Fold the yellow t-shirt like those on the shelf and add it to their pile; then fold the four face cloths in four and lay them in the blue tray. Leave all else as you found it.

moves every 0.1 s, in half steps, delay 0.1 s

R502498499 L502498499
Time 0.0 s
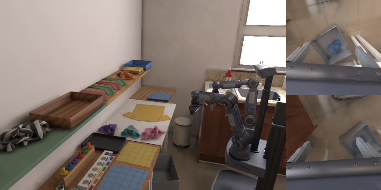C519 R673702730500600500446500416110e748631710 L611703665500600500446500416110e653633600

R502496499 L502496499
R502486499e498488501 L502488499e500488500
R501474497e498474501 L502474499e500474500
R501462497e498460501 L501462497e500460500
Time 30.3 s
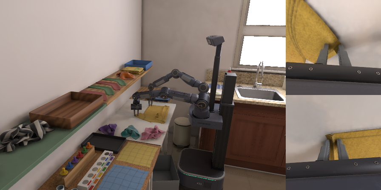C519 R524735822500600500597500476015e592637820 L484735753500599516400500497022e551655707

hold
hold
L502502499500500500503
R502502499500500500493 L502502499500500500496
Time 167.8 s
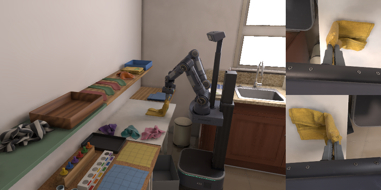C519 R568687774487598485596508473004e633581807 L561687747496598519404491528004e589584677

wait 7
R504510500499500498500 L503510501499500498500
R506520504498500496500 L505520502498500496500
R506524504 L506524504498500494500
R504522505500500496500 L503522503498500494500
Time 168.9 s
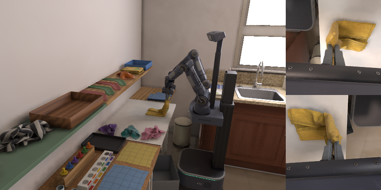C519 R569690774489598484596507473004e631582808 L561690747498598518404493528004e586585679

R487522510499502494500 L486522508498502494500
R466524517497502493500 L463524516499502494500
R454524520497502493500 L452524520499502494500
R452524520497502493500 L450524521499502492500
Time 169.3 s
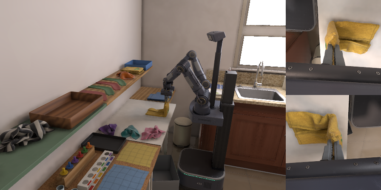C519 R565695777493598483596502472004e623587809 L557695750503598517404497529004e579591683

R454526520499504492500 L450526521497502493500
R452532520499504492500 L448532522497504493500
R450536519499504492500 L448536520497504493500
R450536519497504493500 L448536520497502493500
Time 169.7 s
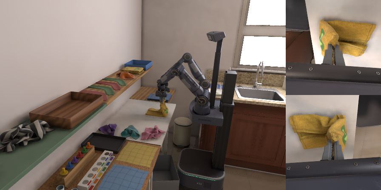C519 R553702781499598482595495469004e612595810 L544702755510598515405505531004e569600688

R452534520497502493500 L448534522497502493500
R454534520496502491500 L450534521498504490500
R458536518496502491500 L455536517498502490500
R462538514498502490500 L461538515497502493500
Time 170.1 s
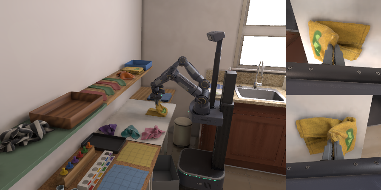C519 R543710785505598479594488468004e602605812 L534709759517598513406512533004e561612695

R467538514499502492500 L464538513497502493500
R469538513497502493500 L465538515497502493500
R467540514497502493500 L464540513496500491500
R469538513496502491500 L467538514497500493500
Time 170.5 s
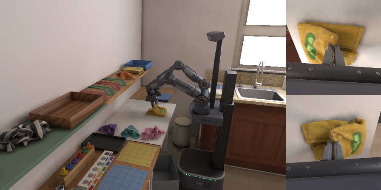C519 R537717788510597477593483467004e594616812 L527717762522597510407517533004e556624701

R473536509499502492500 L474538511499502492500
R480534509498500494500 L480534509498502494500
R483534507498500494500 L483534507497500493500
R483530507498500494500 L485530506498500494500
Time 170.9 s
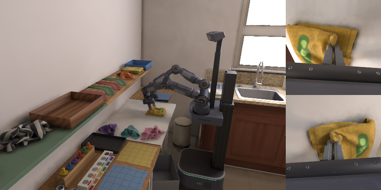C519 R531725790515596475591477467004e588627811 L522724764527596508409523534004e553636707

R491518504 L492520501
R498506501499500498500 L497506499
hold
hold
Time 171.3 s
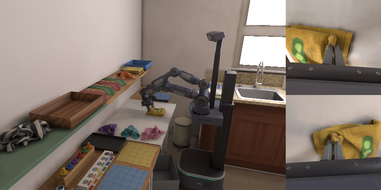C519 R529728791518595474591474467004e586631811 L520728765529595507409525534004e553639709

hold
hold
R504498498502500504511 L502498499502500504511
R504498500504500509526 L504498498503500507526
R506498499505500511500 L505498496505500511500
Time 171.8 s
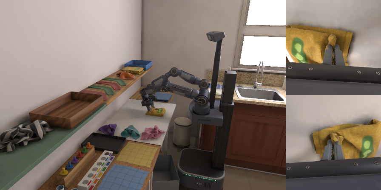C519 R530728791514596476592478466004e587629811 L520728765526596509409522534017e553638708

R506498499505500511540 L507498495503500512536
R506498499505500511540 L505498496503500512500
R507500501505500511540 L504500498505500511500
R503504501505500513540 L502504499505500513500
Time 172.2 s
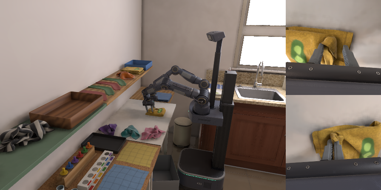C519 R531728791507598479593486466004e589624812 L521728764518598511407514534045e553632705

R498510501505500517540 L500508500507500517500
R496512502506500519536 L498512501506500519500
R494510502507500517500 L494510501505500517500
R483508505505500513500 L483508505505500513500
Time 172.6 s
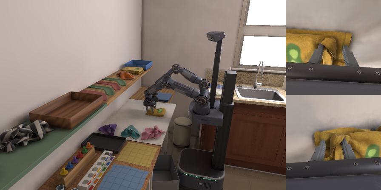C519 R530730792496598483594498466044e591621812 L520730764508599515406502535045e554628703

R468504512503500507500 L467504510504500509500
R459504515502500506500 L456504514
R456504514502500506500 L457504516502500504500
R462502512502500506500 L462502514502500506500
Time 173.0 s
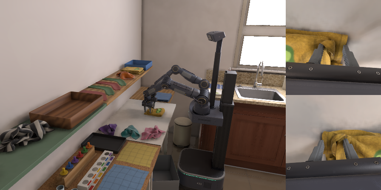C519 R521732795491598485594504466045e589625811 L511731767503598517406497535045e553633705

R466502512501500506500 L466502512503500507500
R468500512501500508500 L468500512503500507500
R468502512503500507500 L470500511503500507500
R468500512503500507500 L468500512501500508500
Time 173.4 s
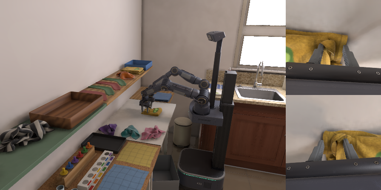C519 R515732797487598486594507466045e587629811 L505731769499598519406493535045e553637707

R472496510503500507500 L472496510501500508500
R494464502505500511500 L494466502505500511500
R519430494507500517500 L519432494507500517500e513422464
R535406490506500519500 L534406488508500518500e523398457
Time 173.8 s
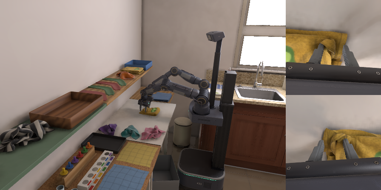C519 R513725798480597489593516466045e590623810 L503725770492597521407484534045e554631705

R535412490505500517500 L535410490505500517500e531408465
R521444493505500511500 L521444493503500512500
R509478496 L510478498
R502498499500500500500
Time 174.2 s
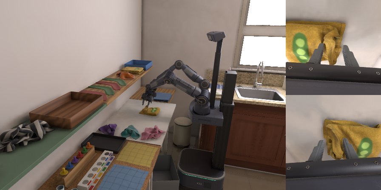C519 R517713796471595492591524467045e597610809 L508713769483596524409475534045e559617701

hold
hold
hold
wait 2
R526492495503498512506 L516512506496498495500
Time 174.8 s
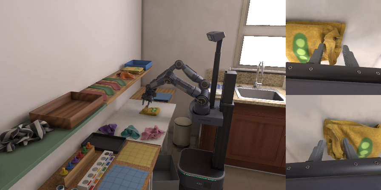C519 R517713796472595491591524467045e597610810 L508713769483596524409476534045e559617701

R550486490505496526512 L530524513491496489500
R566478487505494533500 L541530519486496487500
R565480485507492532519 L538528518486496487500
R565480485507492532500 L538530518486496487500
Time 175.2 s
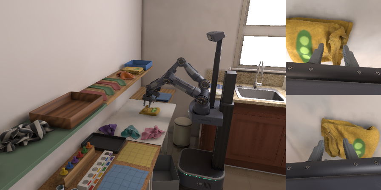C519 R527711794456590493587540470047e606598806 L513718772490598517407485533045e559621708

R565482483505492533515 L538530518487496486500
R565480483504492531500 L538530518486498487500
R561480485504494531507e513476438 L535528516486498488500
R550484485505496528500e503488446 L524526509492498492500
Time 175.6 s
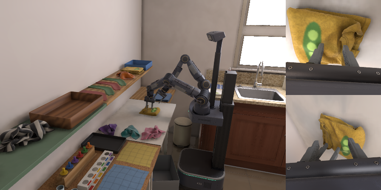C519 R540707791438578493577560477076e611590792 L520724775499600507405497532045e559627716

R538488486507498525507 L510524502
R532490482507498525500 L502524499
R530490483506500524506 L500522500
R530492485506500524500 L500522500
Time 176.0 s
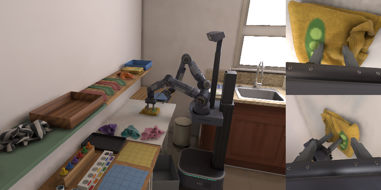C519 R549705788423564496563575481090e609590783 L522730777502600505405500531045e559631718

R529492486506498524500 L501522497
R518494492504498516500 L501514497
R507496497
L502506499
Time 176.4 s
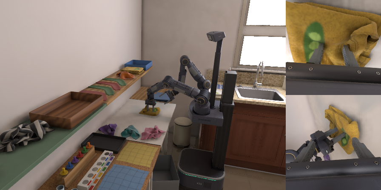C519 R553703786417555497555582484090e605593779 L522733777502600505405500531045e558632718

hold
hold
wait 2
R499498498
hold
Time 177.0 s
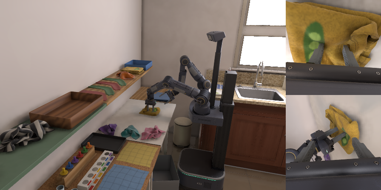C519 R553703786417555497555582484090e605593779 L522733777502600505405500531045e558632718

hold
hold
B497500500
B486501500
B471503500
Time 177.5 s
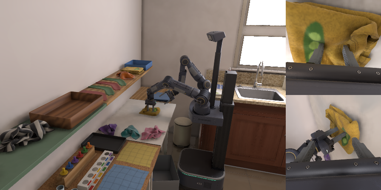C519 R553704786417555497555582484090e607593778 L523733777502600505405500531045e560632718

B457504500
R506496498 B446505501
B439506501
B437506501
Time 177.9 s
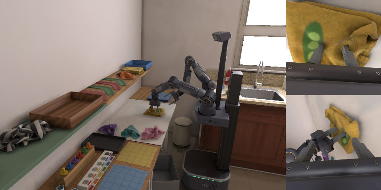C519 R573703777417555497555582484090e626593770 L542733768501600505405500531045e579632710

B440505500
B449504500
B461504500
B474503500
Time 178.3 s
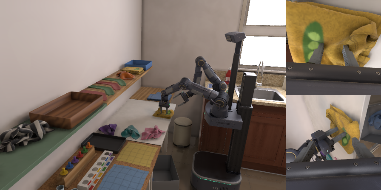C519 R591703770417555497555582484090e646593762 L561733760501600505405499531045e599633702

hold
hold
L502506499
L504504498500500500497
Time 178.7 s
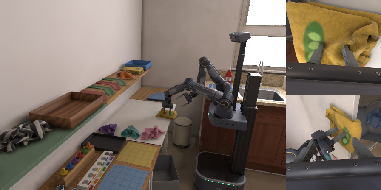C519 R595704768417555497555582484090e648593761 L565733759502600505405500531045e601632700

L504504498501500502496
L502504499500500500490
L502504499500500500505
L504506498500500500509
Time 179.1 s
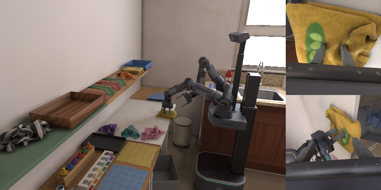C519 R595703768417555497555582484090e648593761 L565733759502600505405500531036e601632701

hold
hold
hold
hold
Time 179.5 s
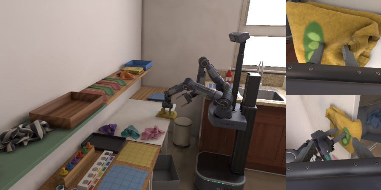C519 R595703768417555497555582484090e648593761 L565733759501600505405500531045e601632700

hold
L502498499
hold
hold
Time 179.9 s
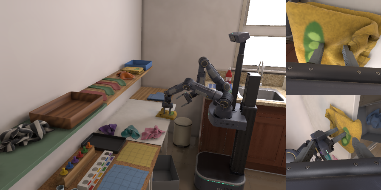C519 R595703768417555497555582484090e648593761 L565732759502600505405500531045e601632700

L502502499
hold
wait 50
R509526490504504514495
R516552480509506527490
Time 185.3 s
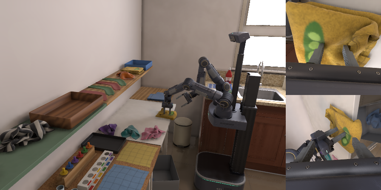C519 R596707767414551499550585485090e645596759 L565732759502600505405500531045e601632700

R521568478512508532500
R521564478512508534485
R522562480512508532500
R522562480511508530500
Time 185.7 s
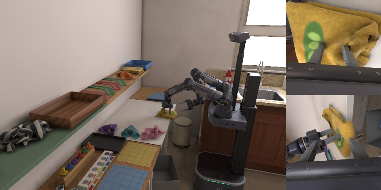C519 R599718763406533506532594489075e627628747 L565732759502600505405500531045e601632700

R510560487507506521500
R494552496
R485546500
R486544502
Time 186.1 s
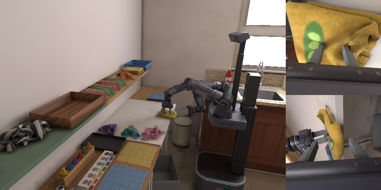C519 R599730762403523510522597491075e623647744 L565732759502600505405500531045e601632700

R491530499
R497510499
hold
hold
hold
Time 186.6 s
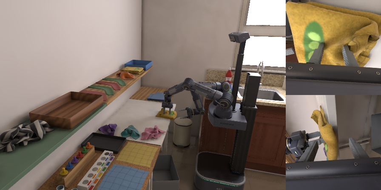C519 R598734762403524510523597491075e622650744 L565732759502600505405500531045e601632700

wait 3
R483500501
R467500503
R457498505
R459498505
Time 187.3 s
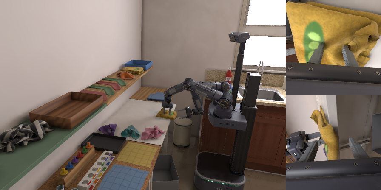C519 R593734762403524510523597491075e622648745 L565732759502600505405500531045e601632700

R459500505
R462500503
R477498501
R491498499
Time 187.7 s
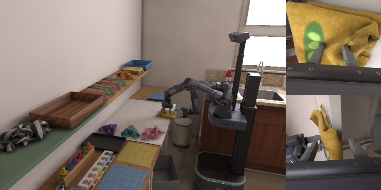C519 R584734763403524510523597491075e622645746 L565732759502600505405500531045e601632700

hold
hold
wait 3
R504500500
hold
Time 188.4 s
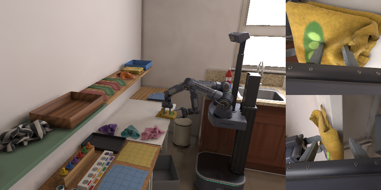C519 R584734763403524510523597491075e622645746 L565732759502600505405500531045e601632700

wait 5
R500498500500500500463
hold
hold
R502498499
hold
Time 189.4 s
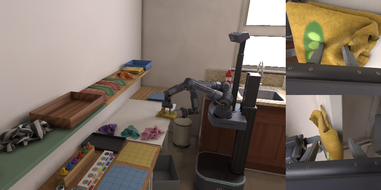C519 R585734763403524510523597491049e622645746 L565732759502600505405500531045e601632700

hold
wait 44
R502498499500500500490
R502498499500500500490
R502498499500500500490
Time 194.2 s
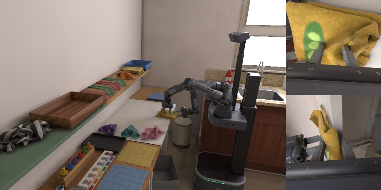C519 R585734763403524510523597491038e622645746 L565732759502600505405500531045e601632700

hold
R500500500501500502490
R500500500501500502490
R503500501500500500490
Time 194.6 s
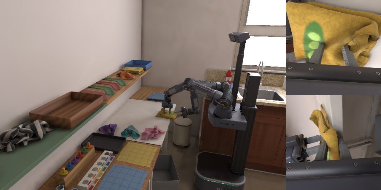C519 R584734763403523510522597492018e622646746 L565732759502600505405500531045e601632700

R503498501500500500491
R502498499500500500491
R502498499500500500491
hold
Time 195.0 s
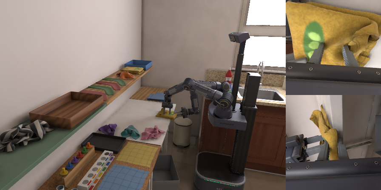C519 R585734763403523510523597492010e622645746 L565732759502600505405500531045e601632700

R502500499500500500495
R500500500500500500495
hold
hold
hold
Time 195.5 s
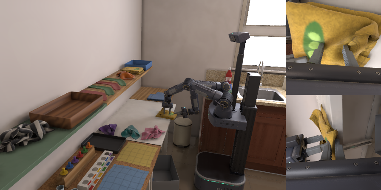C519 R584734763403523510523597492008e622645746 L565732759502600505405500531045e601632700

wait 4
L495498504
L491494508
L487492510
L485492511
L475494513502500506500
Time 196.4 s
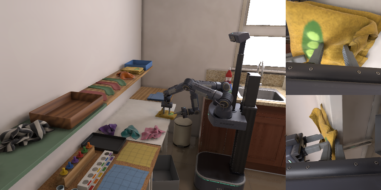C519 R584734763403523510523597492008e622645746 L563731760502600505405500531045e601634702

L467498514504500509500
L461498515503500512500
L461498516503500512500
L461500516503500512500
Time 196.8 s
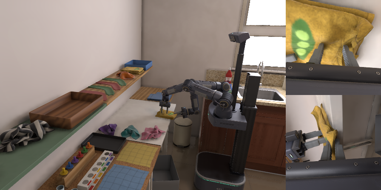C519 R584734763403523510523597492008e622645746 L556731763496600507405494531045e602638704

L461500516503500512500
L461500516503502512500
L464494513505502513500
L480470493510500518500
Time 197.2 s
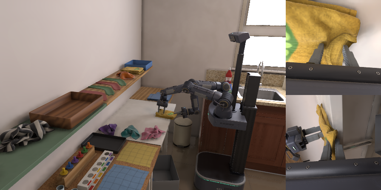C519 R584734763403523510523597492008e622645746 L548731767489599509406487531045e602642707

L493442475516502522500
L506422463519502524500
L511424460519504524500
L509444470512502519500
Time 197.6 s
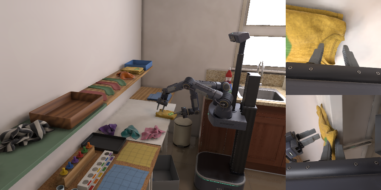C519 R584734763403523510523597492008e622645746 L546720762474595519410469530045e604621696

L507476486506502508500
hold
hold
hold
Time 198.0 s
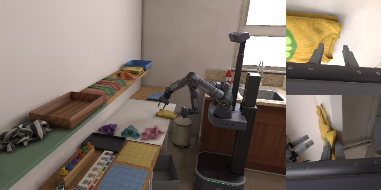C519 R584734763403523510523597492008e622645746 L547715759469592524412462530045e605617693

L519490483505500511507
L537484469510502524515
L544482461512502528500
L542486467510502524500
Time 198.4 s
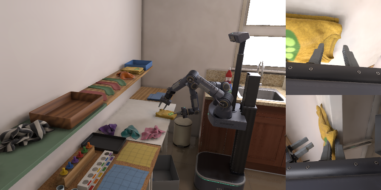C519 R584734763403523510523597492008e622645746 L552713755460587528417452528045e613606696

L539488468509502520522
L540486467509502522500e613478617
L534484468509502522500e605500609
L518484477507502517500e558504555
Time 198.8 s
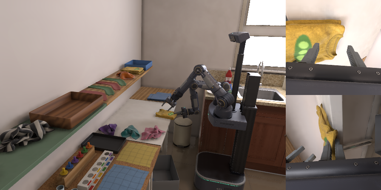C519 R585734763403523510523597492008e622645746 L560711748446576535427437525067e634601716

L508490488504500509500e507496501
L498496496e476490469
Le470490465
Le472494466
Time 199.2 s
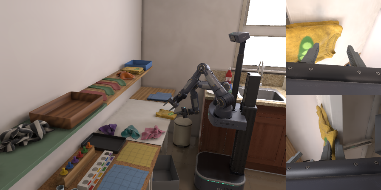C519 R584734763403523510523597492008e622645746 L561710746443574537429433524067e633599713

Le474494465
Le475496467
R502498499 Le476496469
Le477498471
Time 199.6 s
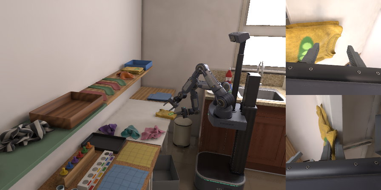C519 R584734763403523510523597492008e622645746 L561710746443574537429434524067e629598707

L511494491502502506508e485494474
L528486475507502517500e498490481
L548492464511504526500e500496496
L559508466513506531500e490518513
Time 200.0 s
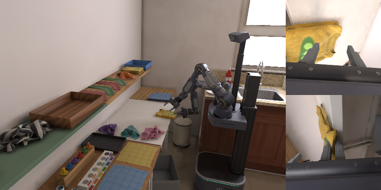C519 R585734763403523510523597492008e622645746 L566708742437566540436426522075e628596703

L565520470514508533500e477542532
L567524469514508533500
L565522470515508530500
L567524469516508532500
